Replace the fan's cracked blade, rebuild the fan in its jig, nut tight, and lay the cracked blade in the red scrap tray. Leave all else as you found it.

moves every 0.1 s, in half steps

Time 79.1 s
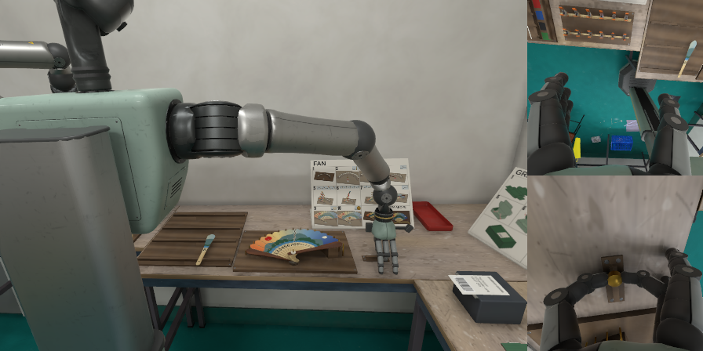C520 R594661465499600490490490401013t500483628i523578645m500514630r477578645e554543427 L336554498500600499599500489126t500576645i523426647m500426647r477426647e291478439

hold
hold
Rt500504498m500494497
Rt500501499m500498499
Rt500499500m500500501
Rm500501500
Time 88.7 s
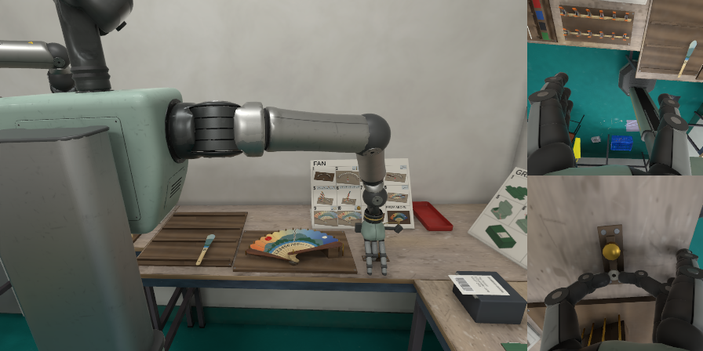C520 R585659466500600500490500401010t500484628i523589639m500512630r477587640e558538415 L335554498500600500599500489126t500576645i523426647m500426647r477426647e291478439

hold
hold
hold
hold
hold
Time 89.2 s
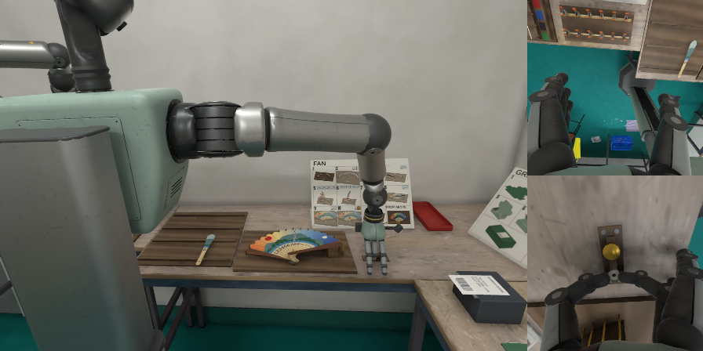C520 R585659466500600500490500401010t500484629i523589639m500512631r477587640e558538415 L336554498500600499599500489126t500576645i523426647m500426647r477426647e291478439

Rt500502499i500499500m500497498
R499498499t500501500m500499500
Rt500499500i500501500m500501500
hold
Rt500498500m500502500
Rt500497500i500503497m500505500r500505497
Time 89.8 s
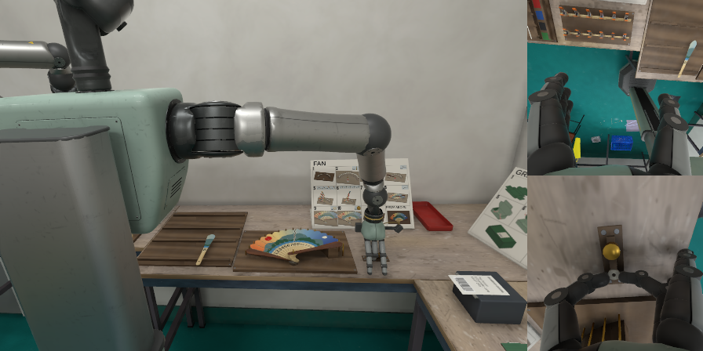C520 R585659466500600500490500401012t500483629i523590639m500512631r477587640e558538415 L336554498500600500599500489126t500576645i523426647m500426647r477426647e291478439

Rt500495500i500508494m500506500r500510494
Rt500497500i500509493r500512492
Ri500507494r500509493
Ri500504497r500505495
Ri500504497r500504497
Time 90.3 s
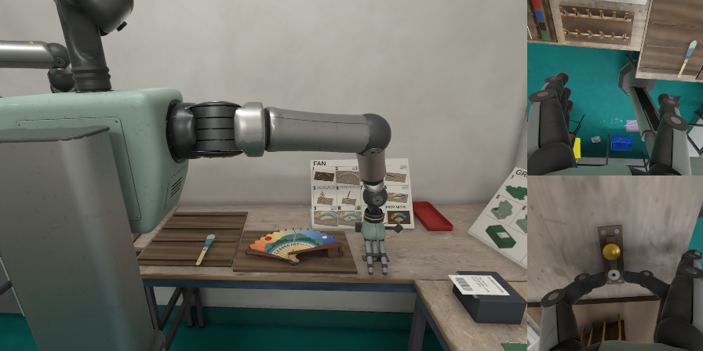C520 R585659466500600500490500401021t500480628i523596635m500518631r477600632e558538415 L336554498500600500599500489126t500576645i523426647m500426647r477426647e291478439

hold
Ri500504496
Ri500504497
hold
R499494499
